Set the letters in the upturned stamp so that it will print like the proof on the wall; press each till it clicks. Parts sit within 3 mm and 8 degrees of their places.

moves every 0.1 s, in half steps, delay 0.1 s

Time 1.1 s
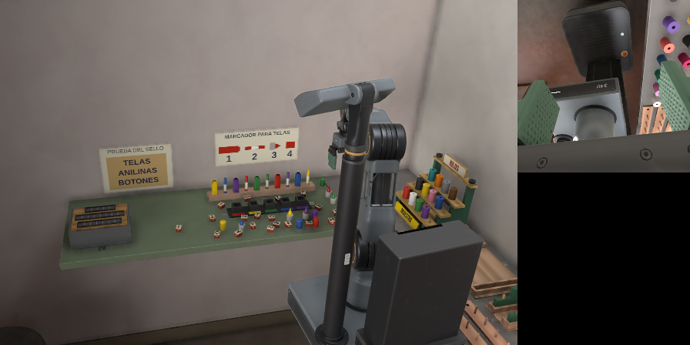C528 R582699633501600501594499533094e587640549

hold
B503500504
B512500516
B525501532
B536502548
R495502503 B545502559
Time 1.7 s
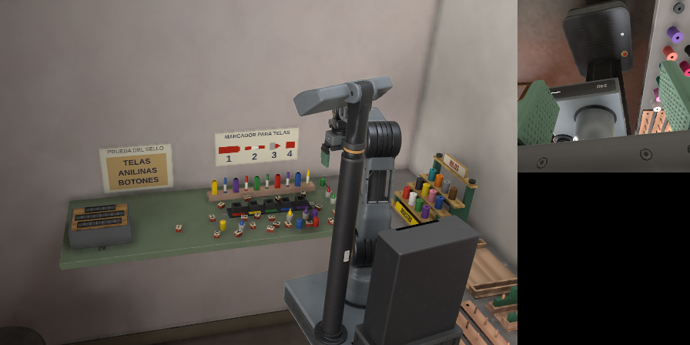C528 R573699638500600501592499539094e585640553

B552503567
B557504573
B557504574
B555504570
B550503563
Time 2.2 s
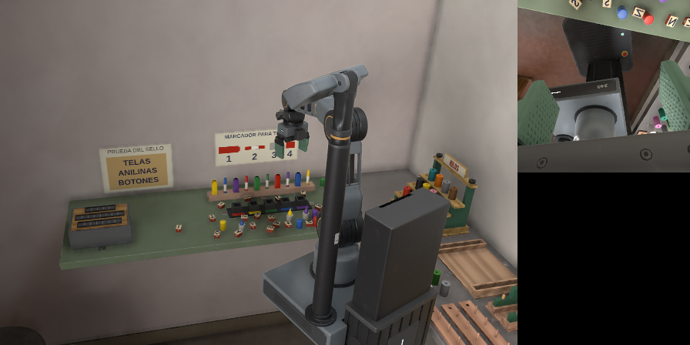C528 R533699655500600501580499561094e566640575

B543502553
B533502540
B521501527
R505498497 B509501512
R504498500 B502500504
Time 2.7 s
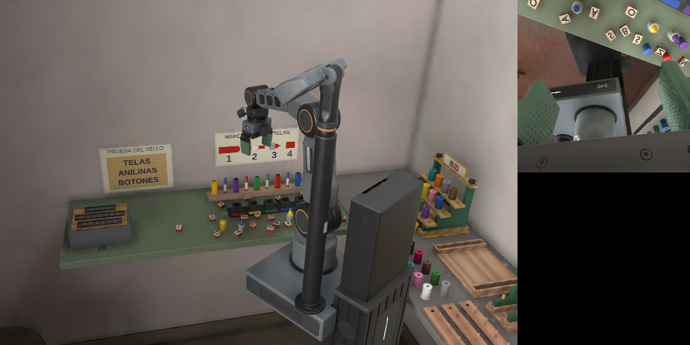C528 R506699660500600501569499572094e550640588

B501500508
B503501517
B505501525
B506501532
B507501537
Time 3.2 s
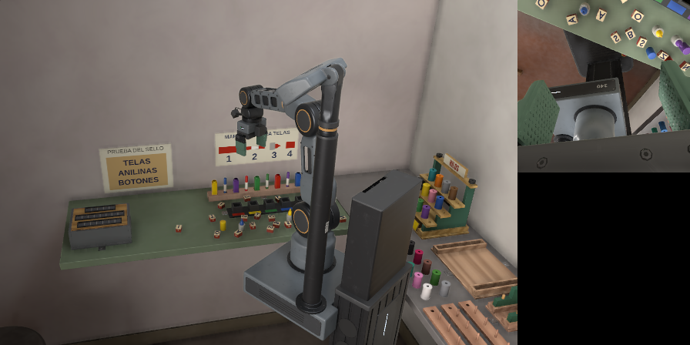C528 R501699658500600501565499576094e548640588

B509501543
R499500498 B510501548
B511501553
B512501559
B513501564
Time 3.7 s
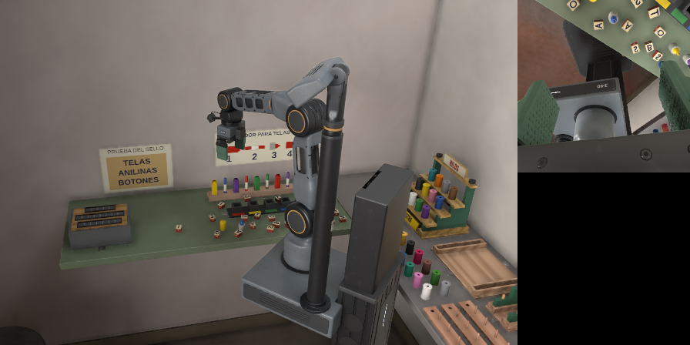C528 R482699649500600501551499586094e541640588

B514501568
B515501571
B515502575
R497500499 B516502579
B517502582
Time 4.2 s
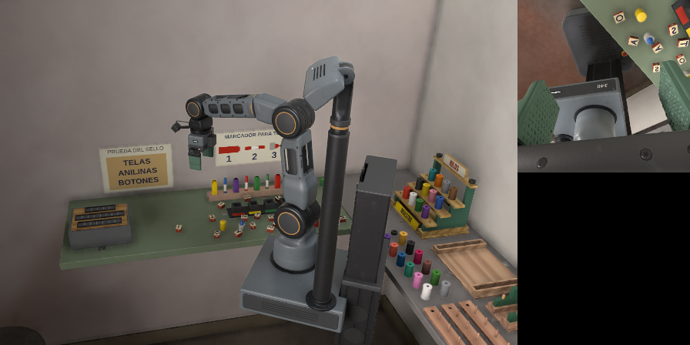C528 R458699629500600501527499596094e531640586

B517502583
B517502585
B517502586
B518502587
B518502586
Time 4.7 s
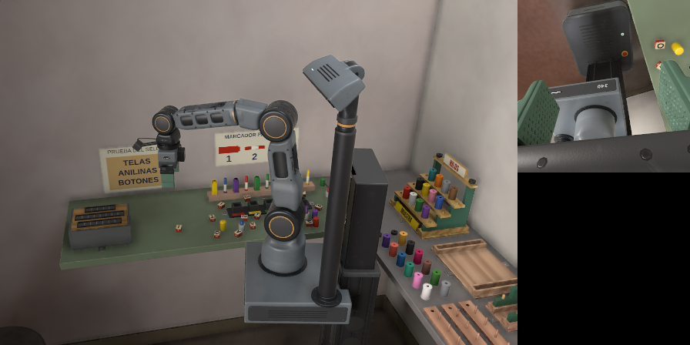C528 R437699598499600501496499600094e520640580

B517502586
B517502585
B517502583
B516502581
B515502578
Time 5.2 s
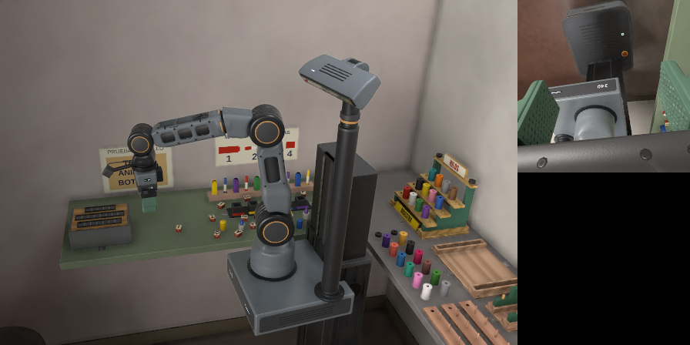C528 R427699563499600501465499594094e511640571

B515502576
B515502573
B514502568
R501500502 B512502564
B511502559
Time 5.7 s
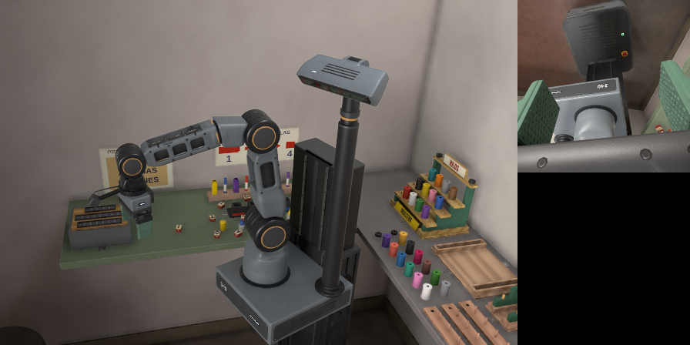C528 R427699531499600500441499581094e506640562

B510502554
B510502548
B508502542
B507502536
B505502530
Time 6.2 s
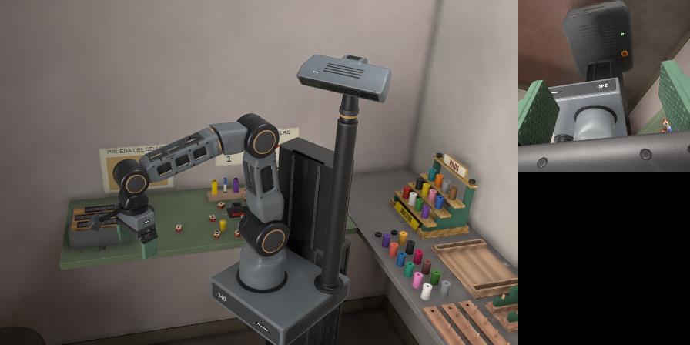C528 R432699511499600500428499569094e505640554

R498500501 B504502524
R498500501 B503502517
R499500503 B502502511
B500502504
B500502497
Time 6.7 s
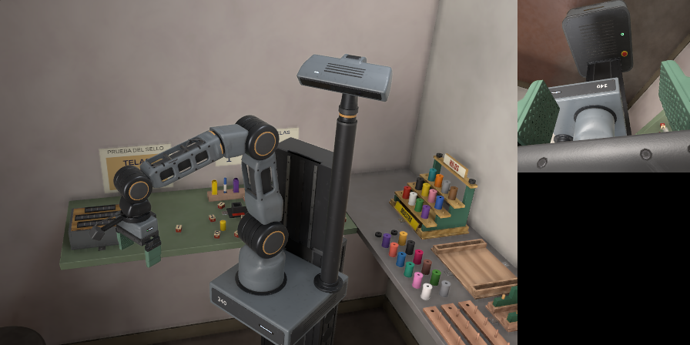C528 R435699504499600500424499565094e504640551

B501502489
B502502479
B503502469
R499500503 B504502461
R498500501 B505502454
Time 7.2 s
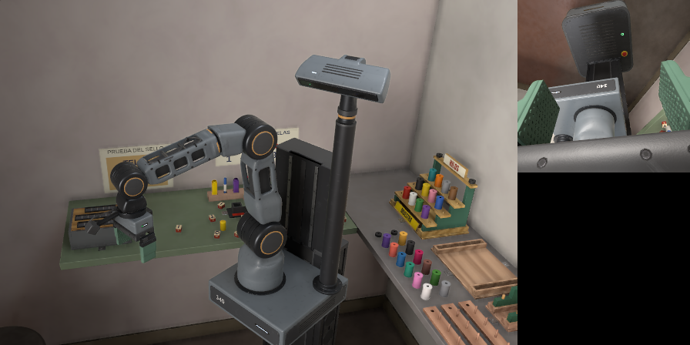C528 R430699510499600500428499569094e503640552

B506502446
B507502440
B507502433
B508502427
R499500503 B509502423
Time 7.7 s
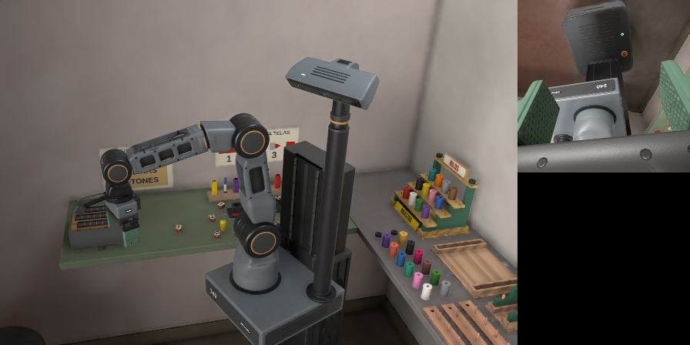C528 R419699527499600500443499582094e499640554

B509502418
B509502413
B509502410
B510502409
B510502408
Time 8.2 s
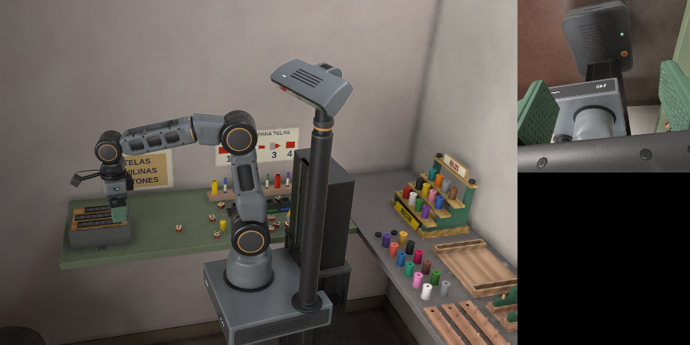C528 R409699556499600501469499595094e493640559

B510502407
B509502407
B509502408
B509502412
B509502415
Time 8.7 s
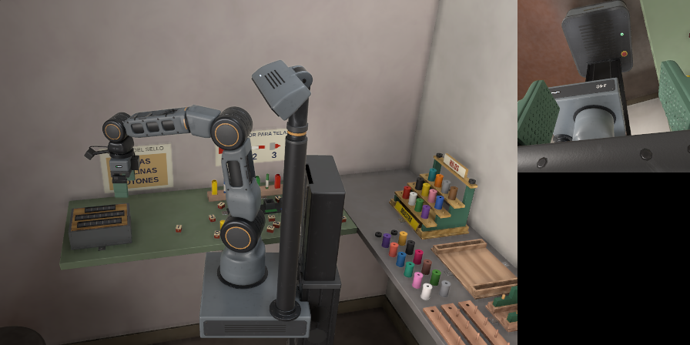C528 R407699589499600501500499600094e489640565

B508502418
B507502422
B507502427
B506502434
B506502440
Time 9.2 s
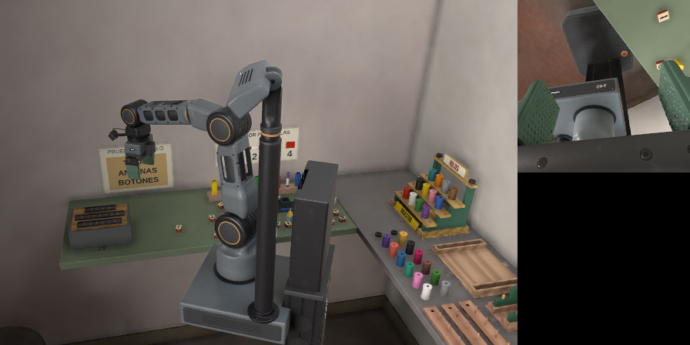C528 R415699617500600501527499596094e486640572

B505502447
R499498498 B504503455
B503503462
B503503472
B502503480
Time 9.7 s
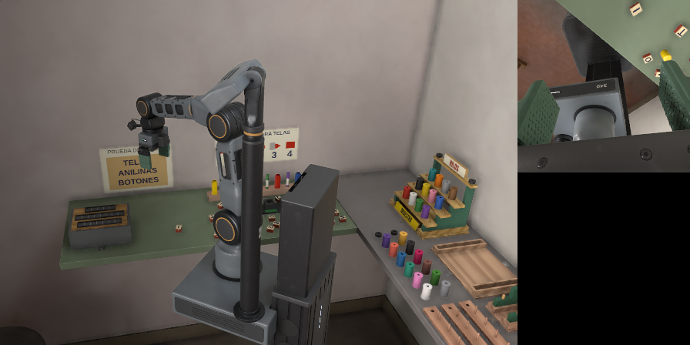C528 R423699632500600501542499591094e486640577

B501503488
R501500497
hold
hold
hold
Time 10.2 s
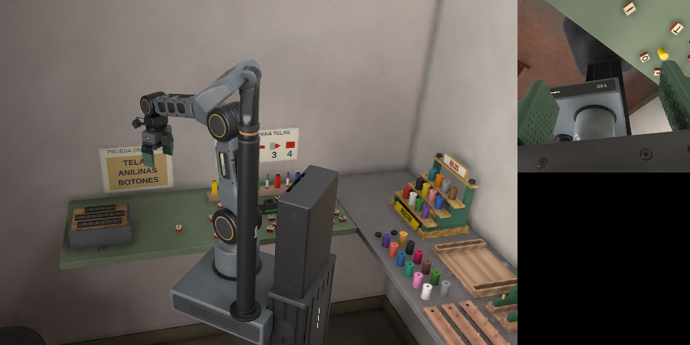C528 R424699635500600501545499589094e486640578

R504504503500504500460 B500500500
R510508506497510499460
R527516520497528499460
R545524532500548500460
R568532545500568500460
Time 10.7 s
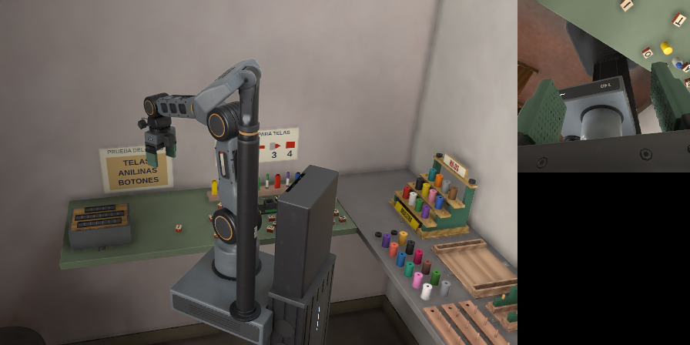C528 R428701637500600500557500582075e486640578

R583540555500582500460
R589548563500592500467
R592552563501596497500
R595558564501596497500
R593562565501596497500
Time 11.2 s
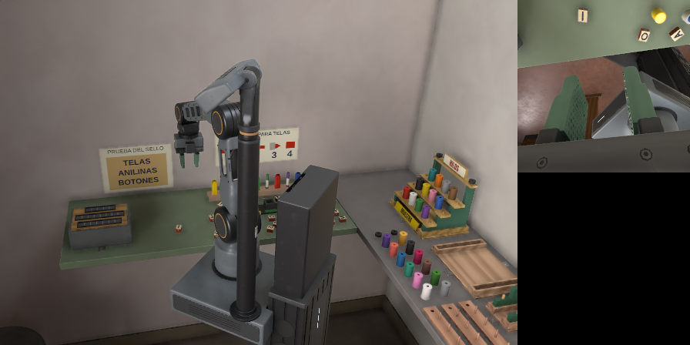C528 R450713652500600500598500518031e488640580

R593566565500596500500
R593568565502596499500
R595570564501596497500
R594570562501596497500
R593572565501596497500
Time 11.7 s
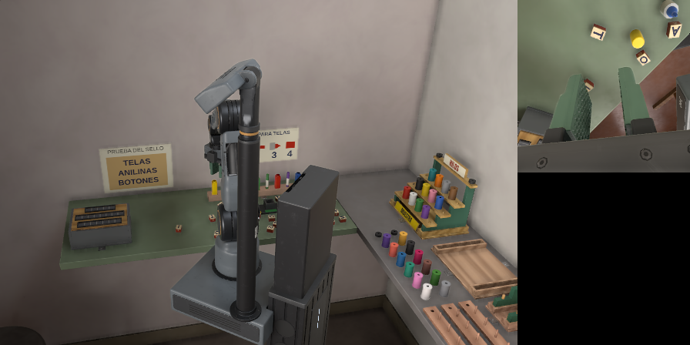C528 R475730668500600499577500436028e488642593

R593572565501596497500
R593572565500596500500
R593570565500596500500
R593568565501596497500
R593566565501596497500
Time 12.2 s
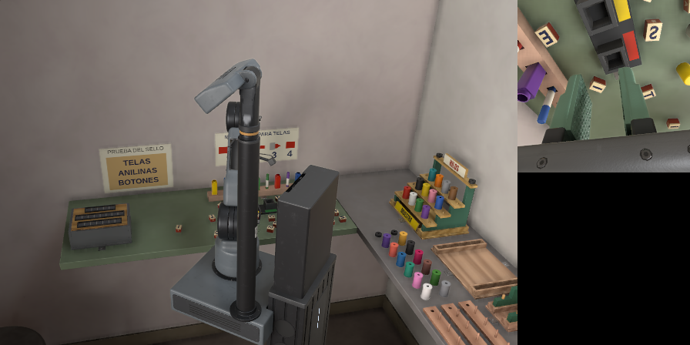C528 R499749685499600499501499400028e494651613

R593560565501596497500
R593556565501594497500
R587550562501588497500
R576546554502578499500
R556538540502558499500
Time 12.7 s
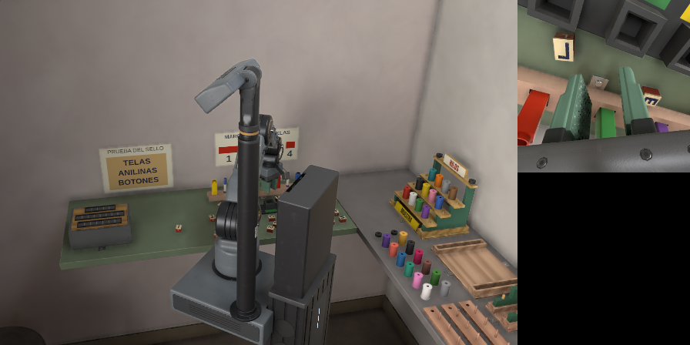C528 R523763701500600499427500432028e506667630

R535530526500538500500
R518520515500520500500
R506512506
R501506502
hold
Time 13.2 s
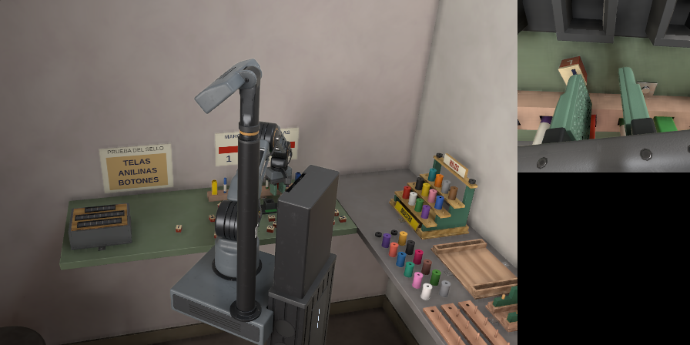C528 R530769706499600500412499452028e511676636

hold
hold
R505492502
R514486504502498499500
R524478507502494499500
R533476509500490500500
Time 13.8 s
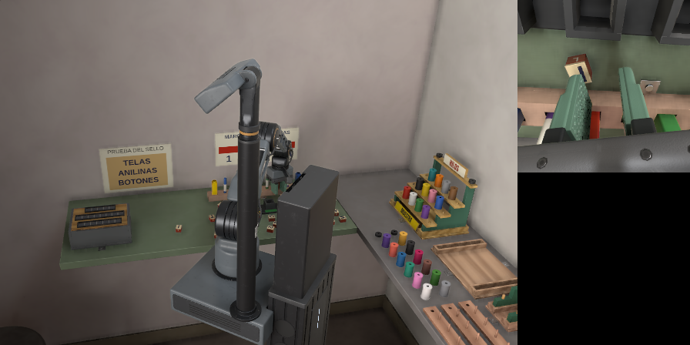C528 R531767706500600500413500451028e511676636

R528478510
R520484507500496500500
R509490504
R503496501
hold
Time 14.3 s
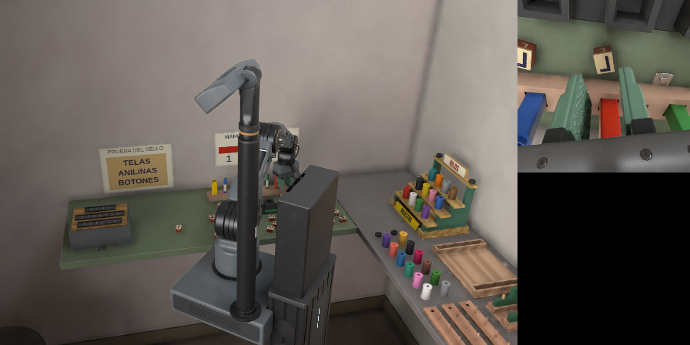C528 R537763708500600500415500447028e514677635

hold
R499510498500502500500
R499522498500504500500
R499530498
R498528501500502500500
R498528501
R500528500
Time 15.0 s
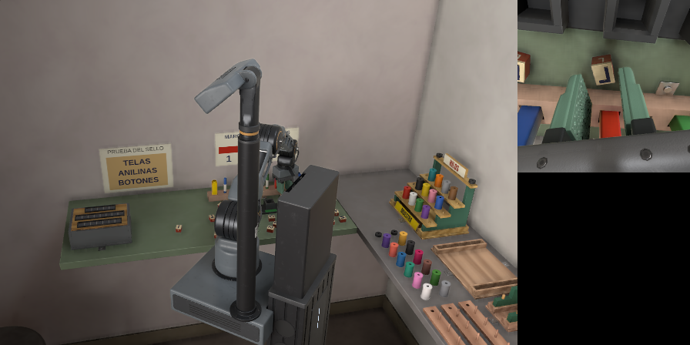C528 R537768708500600500414500449028e514679637

R500528500
R500526500500500500471
R500518500
hold
R499504498
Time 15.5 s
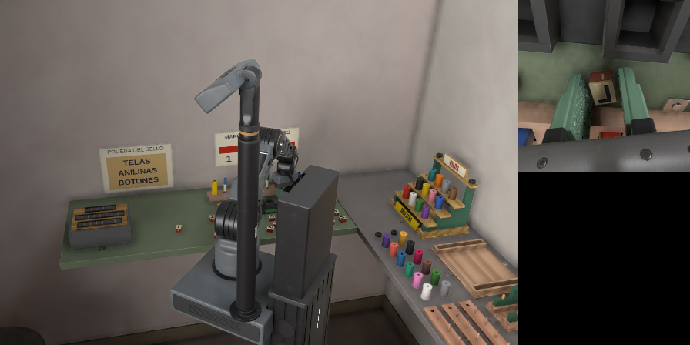C528 R537775708500600500414500449028e514682639

R500502500
hold
hold
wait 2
R499488498
R496472497500498500500
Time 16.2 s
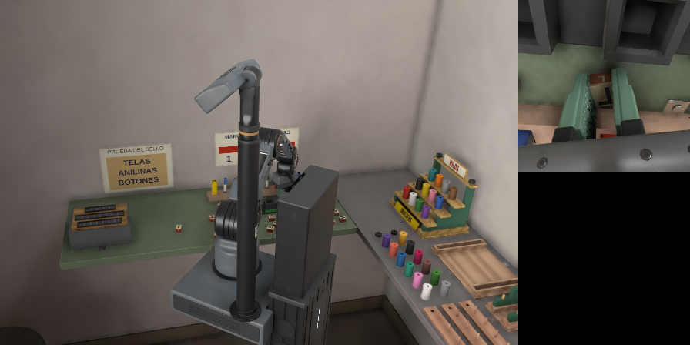C528 R537775708500600500414500449018e515682639

R483450494500492500500
R465434487500484500500
R438422475500470500500
R413420461500456500500
R392430452500446500500
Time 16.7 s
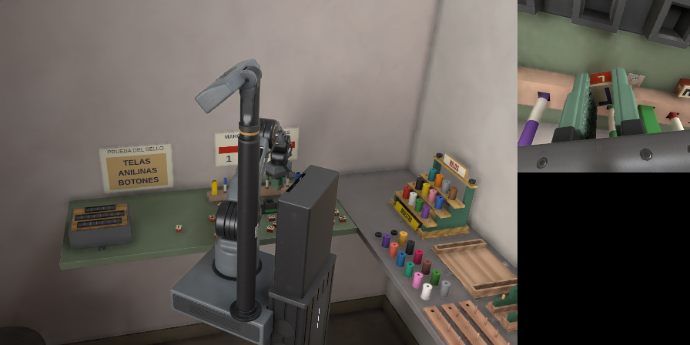C528 R527760704500600501424500436018e510672633

R381444449498442501500
R375466448498440501500
R374484446498438501500
R374496446498438501500
R374500446498438501500
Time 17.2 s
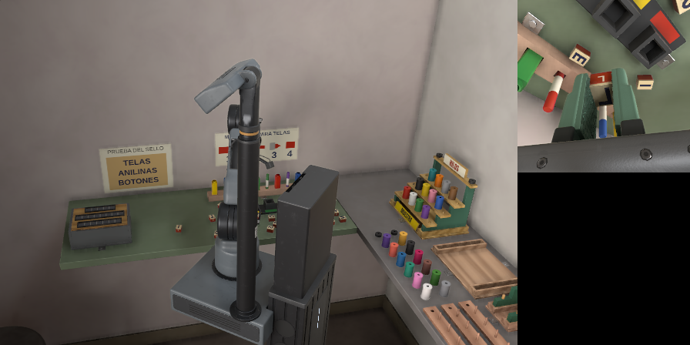C528 R496749691501600500467500406018e495656620

R374500446499438503500
R374500446499438503500
R375500448501438502500
R374502449500438500500
R373500447498438501500
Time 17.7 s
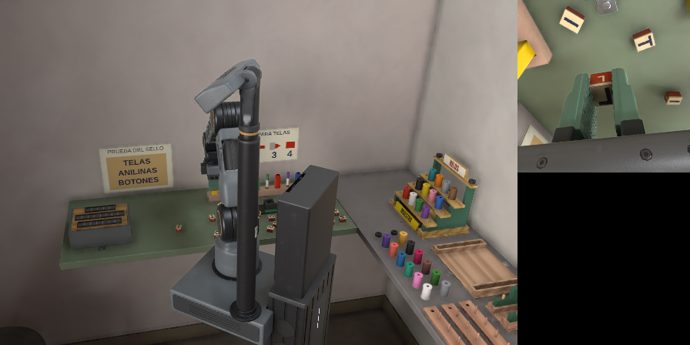C528 R463749677500600501522500402018e483651612

R374502446498438501500
R374502446499438503500
R374502446499438503500
R373500447498438501500
R374500449500438500500
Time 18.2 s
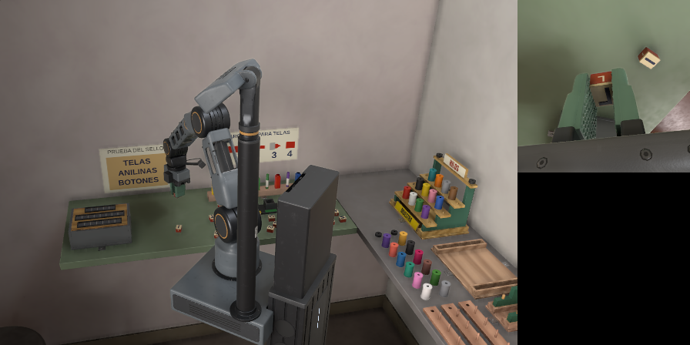C528 R430750663500600500571500429018e471651607

R374502449501438502500
R373502447499438503500
R373502447498438501500
R373502447498438501500
R375502448498440501500
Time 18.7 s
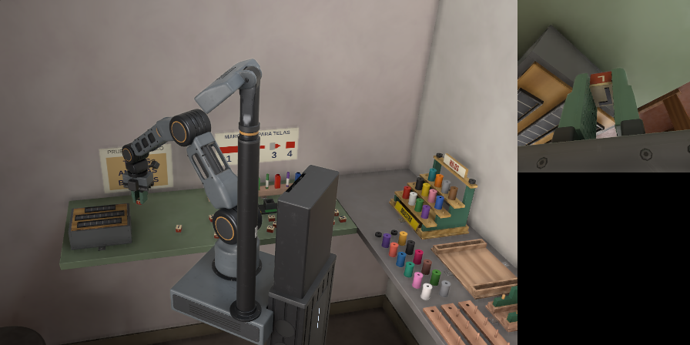C528 R398749650501600500597499477018e456656604

R381500449499442503500
R399502458501450502500
R420502467501462502500
R450502480498476501500
R475500491498488501500
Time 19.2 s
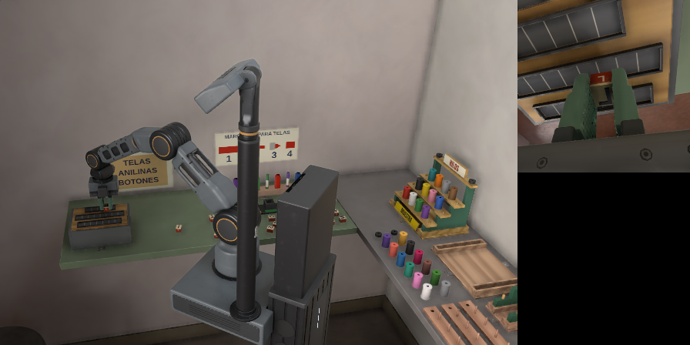C528 R372750639500600500598500520018e441666601

R492500498
R497500499
hold
hold
R498508501500498500500
R497516499
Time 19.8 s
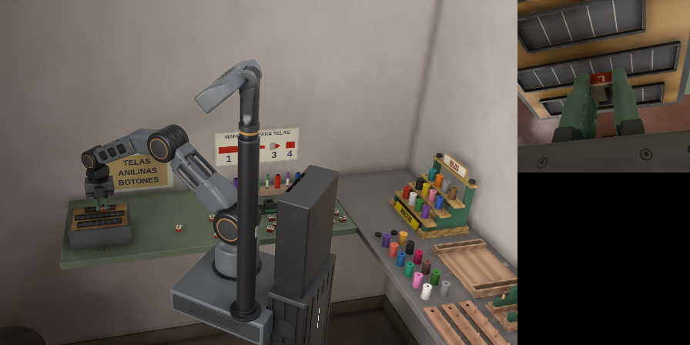C528 R370750638500600500597500524018e439668601

R497518499
R500516500
R500516500
R500520500
R500522500
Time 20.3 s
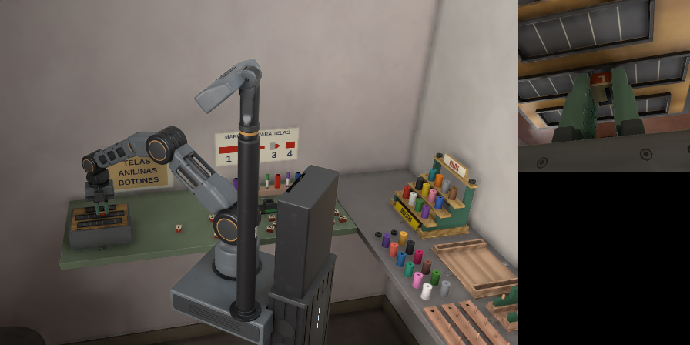C528 R369754638500600500597500524018e438670602

R500524500
R500530500
R500538500
R500540500
R500536500
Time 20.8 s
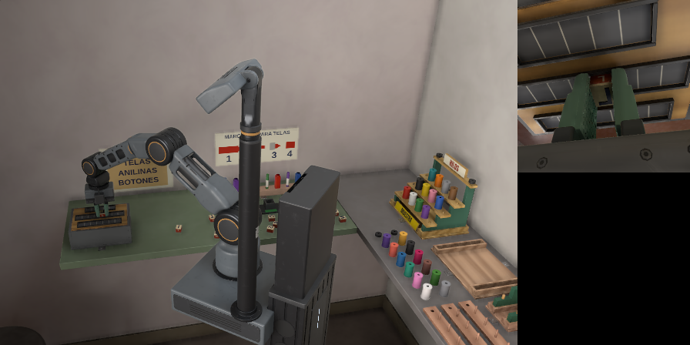C528 R369756638500600501597500524018e437671602

R500518500
R500498500
R500494500
hold
hold
hold
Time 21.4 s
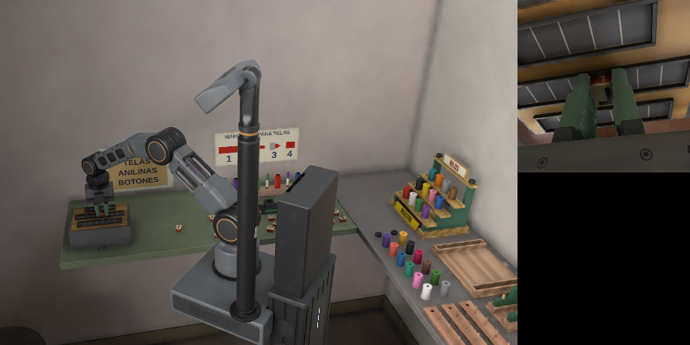C528 R369755638500600500597500524018e437671602

R500500500500500500511
R500504500
hold
hold
hold
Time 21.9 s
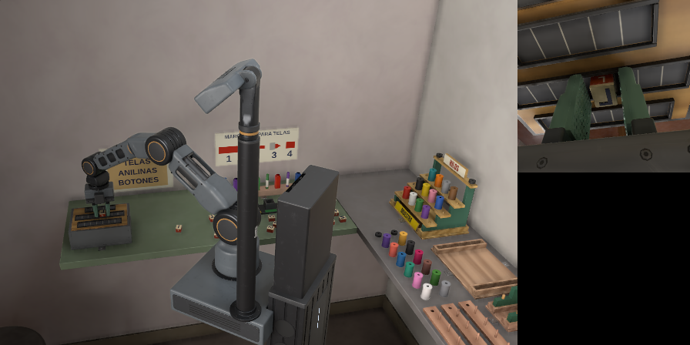C528 R369756638500600500597500524029e437671602

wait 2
R500490500500500500505
R503478501
R505468502500504500500
R514468501500510500500
R536478503500528500500
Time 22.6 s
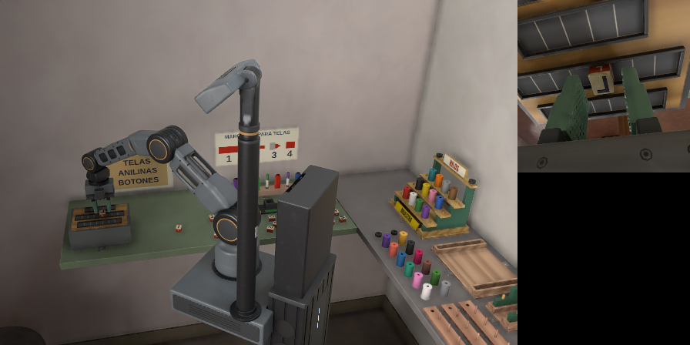C528 R370751638500600500597500522034e438669601

R563490506500548500500
R591498512500568500500
R611504514502584499500
R623514512501594497500
R626524513499596498500
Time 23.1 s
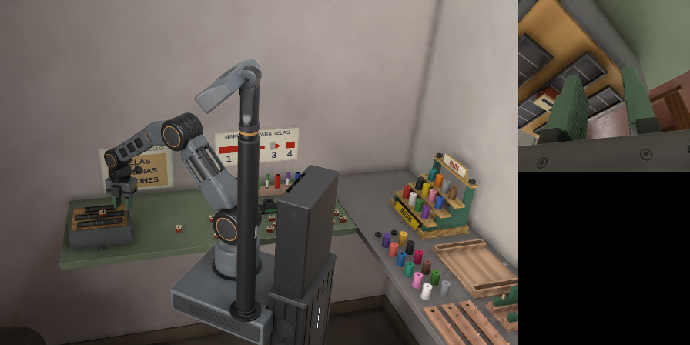C528 R391750640499600500594501467034e450658600

R627536515499598498500
R625544516499598498500
R624548514501596497500
R619550512501592497500
R602546510502578499500
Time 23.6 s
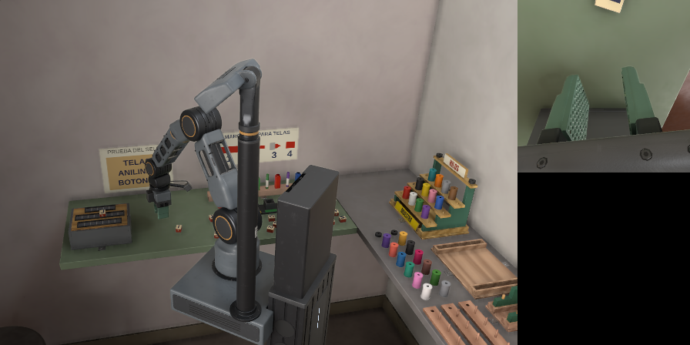C528 R424760644500600500535500406034e464650601

R577542508500560500500
R547532506499536498500
R524522503501518497500
R508510502502508499500
hold
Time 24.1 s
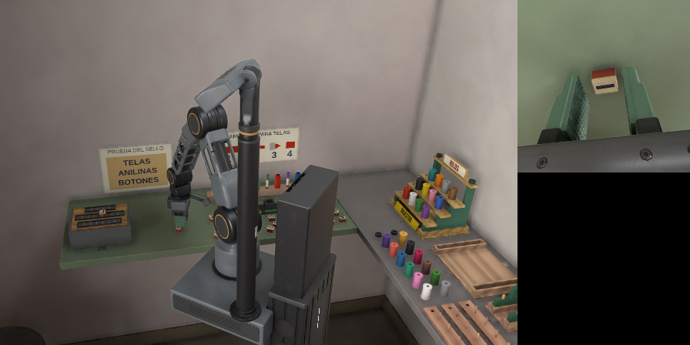C528 R439769645500600500496500400034e469651605

hold
hold
R497512499500498500500
R497524499500496500500
R498530501
R500526500500498500466
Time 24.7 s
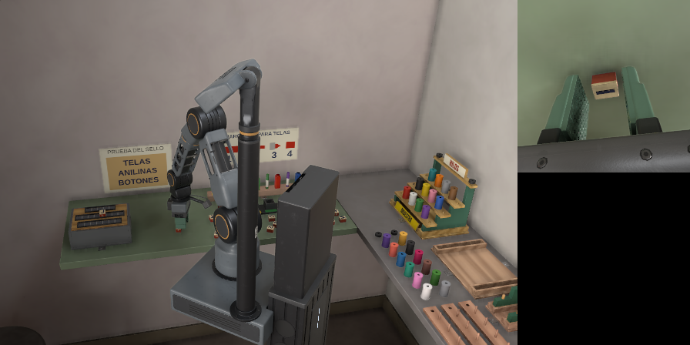C528 R439771645500600500496500400034e467652607

R500518500500500500500
R500510500
hold
hold
hold
